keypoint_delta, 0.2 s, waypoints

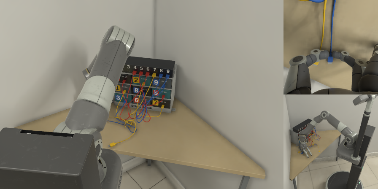R -254 952 1096, -6 100 0, -27 -1 -96, 6, tips 0 -17 157, 30 125 157, 0 13 160, -30 124 157. Base. Camera 955, 0 59 81, 100 1 0

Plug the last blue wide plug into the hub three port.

R500501500499501492502501504t500502500i500500500m500496501r500500500 B500500500
